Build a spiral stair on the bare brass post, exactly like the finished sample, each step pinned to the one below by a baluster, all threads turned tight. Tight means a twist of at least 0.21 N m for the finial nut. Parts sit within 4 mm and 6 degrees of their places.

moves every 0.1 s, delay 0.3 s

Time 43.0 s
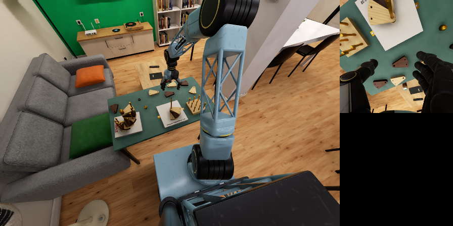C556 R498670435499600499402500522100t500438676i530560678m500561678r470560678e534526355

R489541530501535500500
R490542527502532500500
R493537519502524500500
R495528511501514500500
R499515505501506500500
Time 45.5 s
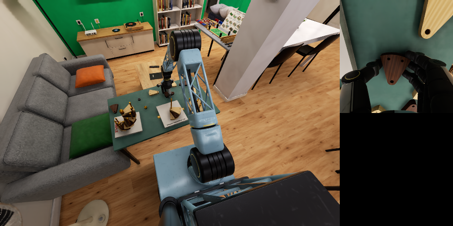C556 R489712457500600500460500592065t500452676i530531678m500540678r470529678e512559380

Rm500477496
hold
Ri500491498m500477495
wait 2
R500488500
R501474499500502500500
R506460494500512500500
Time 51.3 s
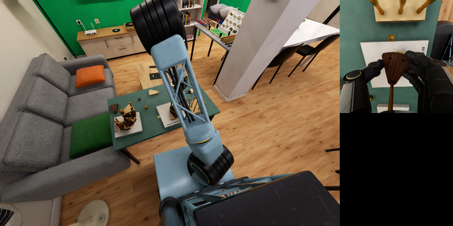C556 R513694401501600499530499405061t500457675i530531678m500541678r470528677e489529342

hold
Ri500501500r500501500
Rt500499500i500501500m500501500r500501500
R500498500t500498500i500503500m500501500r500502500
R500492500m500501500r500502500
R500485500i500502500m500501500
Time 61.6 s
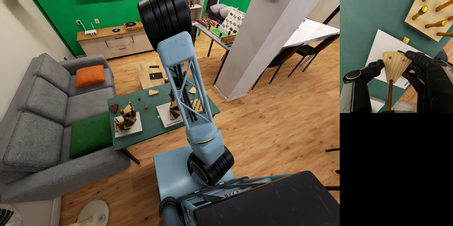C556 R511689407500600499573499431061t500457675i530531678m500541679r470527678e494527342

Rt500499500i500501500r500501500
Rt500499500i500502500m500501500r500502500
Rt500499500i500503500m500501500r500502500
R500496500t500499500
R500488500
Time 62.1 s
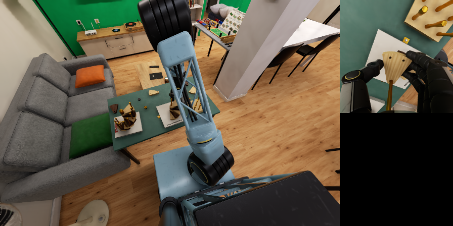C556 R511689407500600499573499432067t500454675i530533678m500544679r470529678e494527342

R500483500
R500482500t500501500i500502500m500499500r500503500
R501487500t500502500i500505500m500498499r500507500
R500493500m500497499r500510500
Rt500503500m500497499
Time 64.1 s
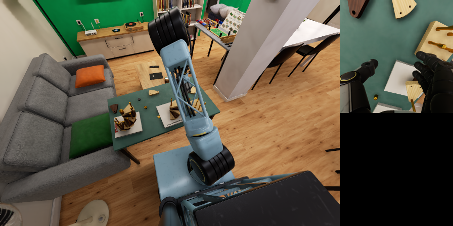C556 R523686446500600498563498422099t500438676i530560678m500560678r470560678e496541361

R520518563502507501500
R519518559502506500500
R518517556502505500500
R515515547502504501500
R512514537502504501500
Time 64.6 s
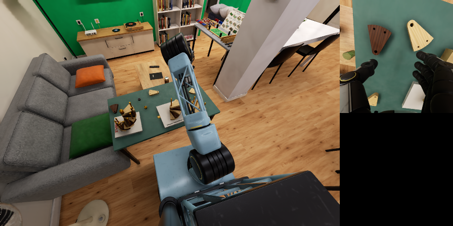C556 R533694479500600498553498415100t500437676i530560678m500560678r470560678e504566382

R507509522
R502504509
hold
hold
hold
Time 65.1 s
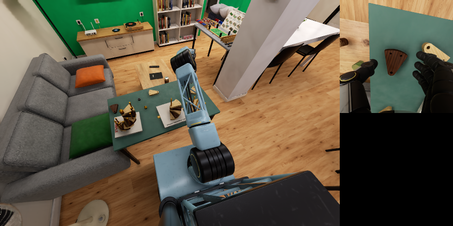C556 R539701498500600498548499412100t500437676i530560678m500560678r470560678e515589394

R500512501t500503500m500499500r500499500
R500524501t500507500i500496500m500496500r500496500
R500529500t500510500i500493500m500493500r500492500
R500523500t500511500i500489500m500490500r500489500
R500511500i500488500m500489500r500488500
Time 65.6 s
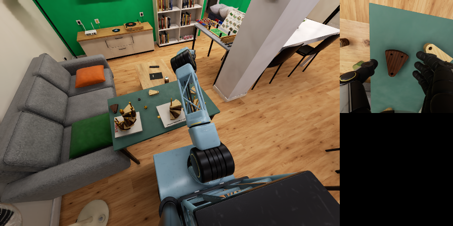C556 R539704499499600500548500412099t500438676i530560678m500560678r470560678e515590395

R500505500t500506500i500488500m500488500r500488500
Rt500506500i500488500m500488500r500488500
Rt500509500i500488500m500488500r500488500
Rt500511500i500488500m500488500r500488500
Rt500499500i500488500m500501500r500488500
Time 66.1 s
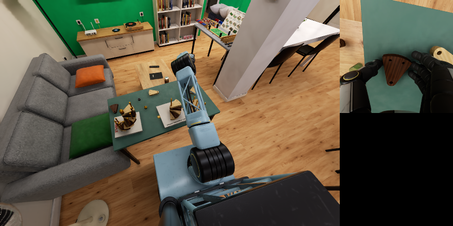C556 R539712499499600499548500412073t500450676i530545678m500546678r470545678e516596396

Ri500488500r500488500
Rt500506499i500499499m500496499r500500499
Rt500519497i500500499m500488498r500498499
Rt500529494i500498498m500484497r500495497
Rt500528493i500492497m500483496r500491497
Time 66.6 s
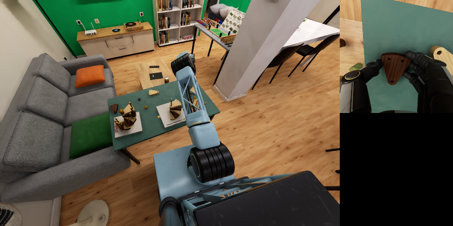C556 R539712499499600500548500412067t500452676i530529679m500542678r470528678e516596396

Rt500527493i500488497m500479496r500489497
Rm500478496r500488497
Ri500490498m500477496
Ri500491498
hold
R500498500
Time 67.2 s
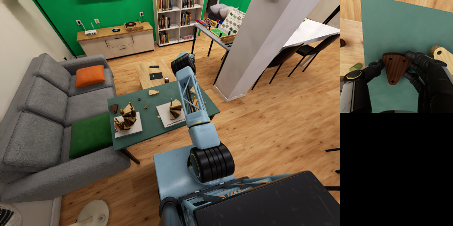C556 R539712499499600500548500412061t500458675i530530677m500543678r470530677e516596396

R500489499
R499478497
R495469488500498500500
R491466477500495499500
R486464465500491499500
R482463457499489500500e475445471
R481465452499488500500e477445467
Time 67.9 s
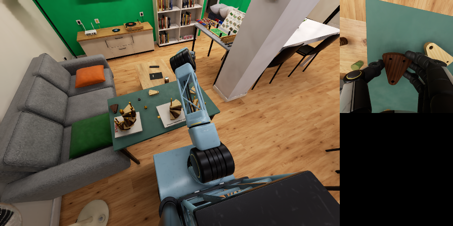C556 R538703495499600500549500413061t500458675i530530677m500543678r470530677e514589394

R480466450499488500500
R479467448498488500500
R479468448498488499500
R479470448498487499500
R479470447498487500500
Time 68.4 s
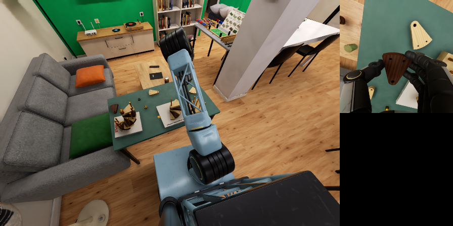C556 R529685472499600501566501425061t500458675i530530677m500543678r470530677e503560378

R480470446498487500500
R479472447499487499500
R478473446499487499500
R478474446498487500500
R479477446498487500500
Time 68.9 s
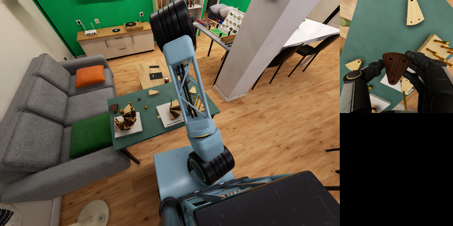C556 R518670444500600500581500442061t500458675i530530677m500543678r470530677e499535356

R480482449499487500500i500492499r500488497
R484490460499490499500
R490498474499494499500
R495502488498497500500
hold
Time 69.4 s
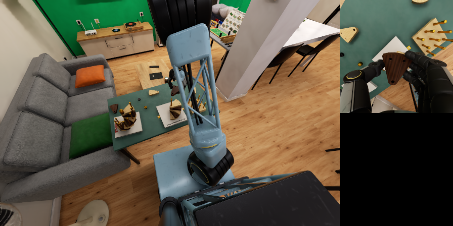C556 R508658417500600500593500462061t500458675i530530678m500543678r470530677e501517331

R500499500
hold
hold
R500503500
R499508500
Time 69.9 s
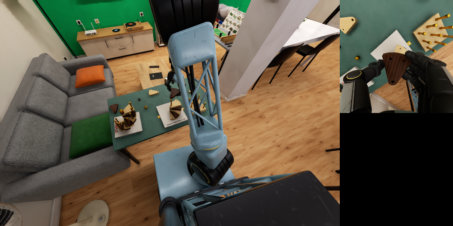C556 R506659412500600499594499466061t500458675i530530678m500543679r470530677e502514326

R499512500
R500513500
R501513500
R500512500
R500507500
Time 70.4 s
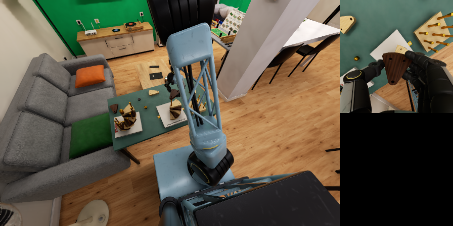C556 R506662412500600498594499466061t500458675i530530678m500543679r470530677e501515328

R500503500
hold
hold
R500513500501500499500
R500528499502500499500
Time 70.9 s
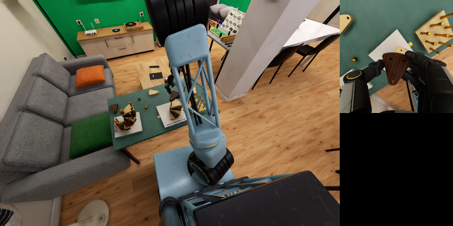C556 R506666412500600498594499466061t500458675i530530678m500543679r470530677e500517330

R500538500
R500537500
R500528500
R500519500
R500508500
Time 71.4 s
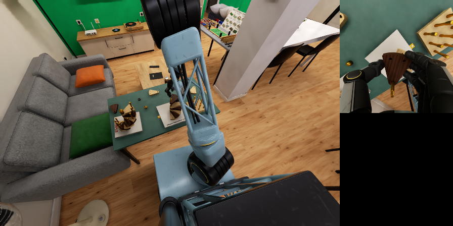C556 R506678412501600500594499466061t500458675i530530678m500543679r470530677e497521335

R500502500
hold
hold
R500500500t500519496i500494499m500482497r500491498
Rt500507499i500498499m500494499r500497499
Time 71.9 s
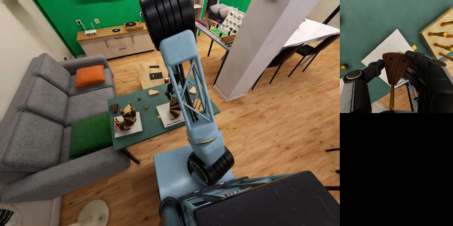C556 R506685412501600500594499466061t500458675i530530678m500543679r470530677e496525341

Rt500499500i500501500m500501500r500501500
hold
Rt500499500i500501500r500501500
Ri500501500m500501500
R500499500t500498500i500502500r500502500
R500492500i500502500m500501500
R500485500i500502500m500501500
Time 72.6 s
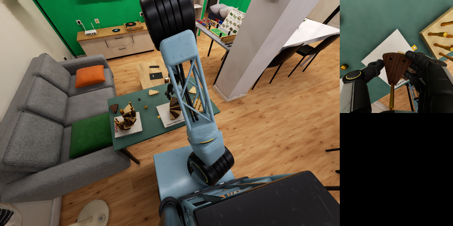C556 R506685412501600500594499466066t500456675i530532678m500545679r470532677e496525341

R500481499
R500484500t500501500i500504500m500499500r500504500
R500490500i500507500m500498500r500507501
Rt500502501m500497500
Rt500502500m500496499r500505500
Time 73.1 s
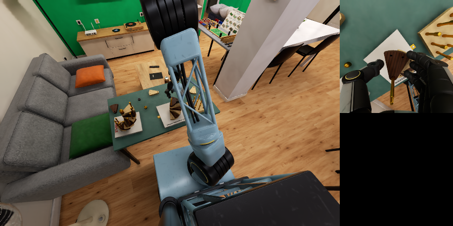C556 R506679412501600500594499466069t500455675i530534678m500547679r470534678e497523338

Rm500496499
R501499501500499500500t500498500i500503500m500499500r500503500
R505494505500491500500t500495500i500506500m500504500r500506500
R509489510500482500500t500491500i500509500m500508500r500509500
R516491517500470500500t500489500i500511500m500511500r500511500
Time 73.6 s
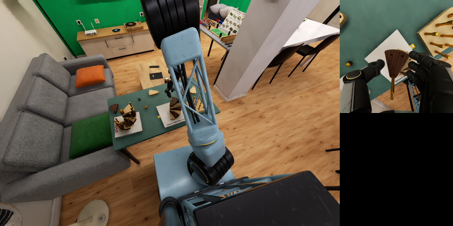C556 R506677412501600500594499466063t500457676i530541678m500542678r470541678e497522336

R521496522500461500500t500488500i500512500m500512500r500512500
R524501525500456500500t500487500i500512500m500512500r500512500
R523502524500456501500t500491500
R523504524500456501500
R524507524500455500500
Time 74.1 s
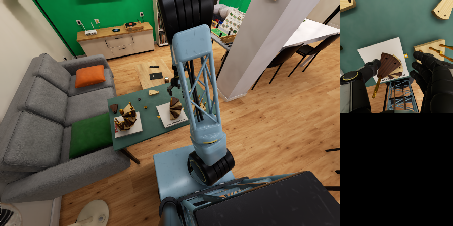C556 R513674420501600501599499513086t500445676i530554678m500554678r470554678e505521340

R524509525500455500500
R523509525500455500500
R524509525500455500500
R524510525500455500500
R524511525500454500500
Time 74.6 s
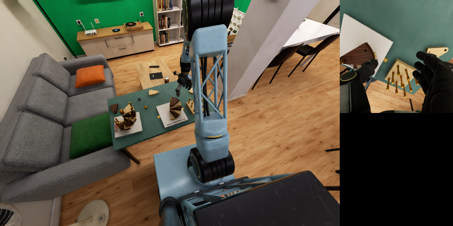C556 R525677433500600500558500581099t500438676i530560678m500560678r470560678e521525351

R524512526500454500500
R524514526501453500500
R524515526501453500500
R525516525500453500500
R524517526500453500500
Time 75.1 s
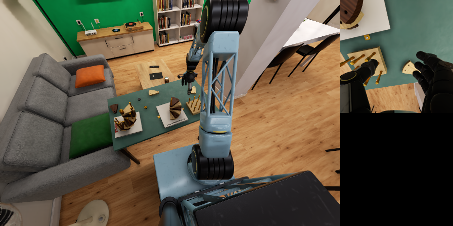C556 R537683447500600499478500598099t500438676i530560678m500560678r470560678e537533363

R524519526501454500500
R523521524501455500500
R520523521501460500500
R515524516501471500500
R508519509501483500500
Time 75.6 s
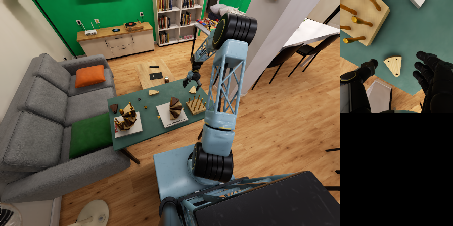C556 R549692460500600499412500548099t500438676i530560678m500560678r470560678e556546373

R503509503
hold
hold
R500500500500500500500
hold
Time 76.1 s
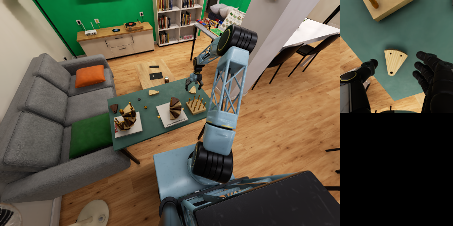C556 R555701466500600500401500512099t500438676i530560678m500560678r470560678e565557379

hold
R500513499t500505500i500497500m500497500r500497500
R500525498t500509500i500494500m500493500r500493500
R500529499t500512500i500490500m500490500r500490500
R500522500i500489500m500489500r500489500
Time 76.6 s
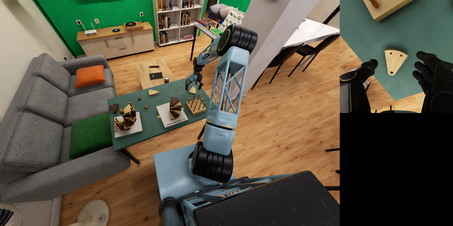C556 R555701466500600500401500512099t500438676i530560678m500560678r470560678e565557379

R500513500t500506500i500488500m500488500r500488500
Rt500506500i500488500m500488500r500488500
Rt500508500i500488500m500488500r500488500
Rt500510500i500488500m500488500r500488500
Rt500499500i500488500m500501500r500488500
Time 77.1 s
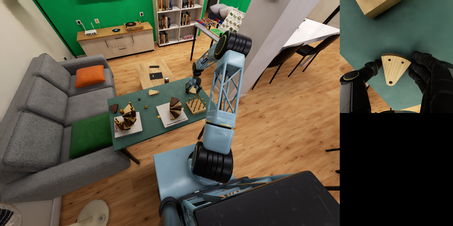C556 R555712466500600500401500512074t500449676i530547678m500547678r470546678e565563383

Ri500488500r500488500
Rt500502500i500500499m500499500r500501500
Rt500513498i500498499m500492499r500499499
Rt500523496i500495498m500486498r500496498
Rt500529493i500489497m500482497r500489497
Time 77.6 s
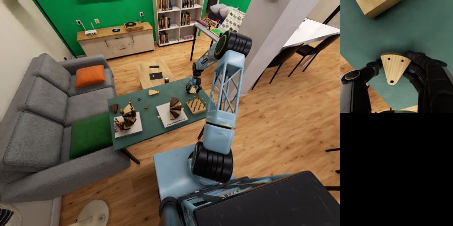C556 R555712466500600500401500512067t500452676i530531678m500542678r470529678e566563383

Ri500488496m500481496
Rt500527493i500487497m500478496r500489497
hold
Ri500489498
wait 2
R500488499
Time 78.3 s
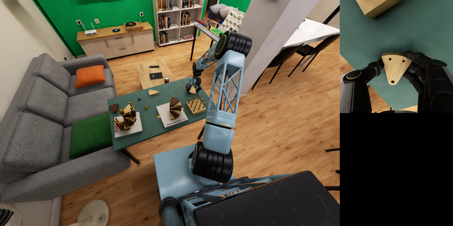C556 R555712466500600500401500512061t500457675i530530677m500542678r470529677e566563383

R498475498500502500500
R491463492500513500500
R483460485500525500500
R476461480500534500500
R474465476499540500500
R472469474499543500500
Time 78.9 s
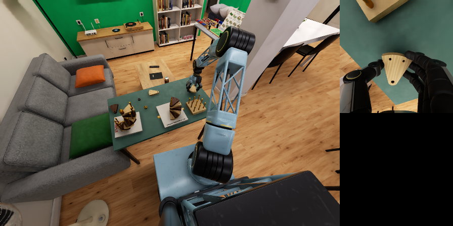C556 R554703464499600500402499519061t500457675i530529677m500542679r470529677e564557379

R471471474499543500500
R471472474500543500500
R471474473500543500500
R471476473499544500500
R470477473499544500500
